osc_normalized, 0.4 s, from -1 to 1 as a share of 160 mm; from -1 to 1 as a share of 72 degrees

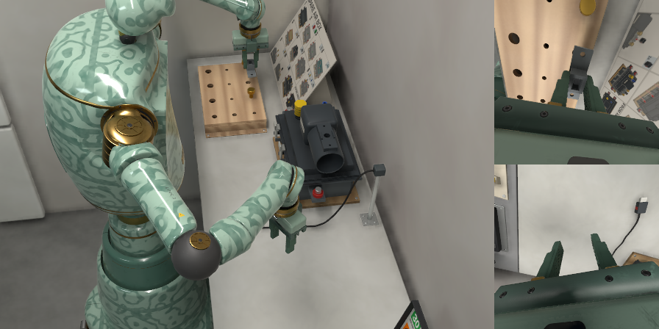R 387 -309 181, 1 -1 -100, -55 84 -1, 46. L 368 455 133, 0 0 -100, 100 5 0, 23. Base. Camera 245 -1229 1397, 4 70 -72, 100 -7 -1

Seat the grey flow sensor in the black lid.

[0.000, 0.000, 0.000, 0.000, 0.000, 0.000, 0.16, 0.172, -0.450, 0.289, 0.000, 0.000, 0.000, 1.00, 0.000, 0.000, 0.000]
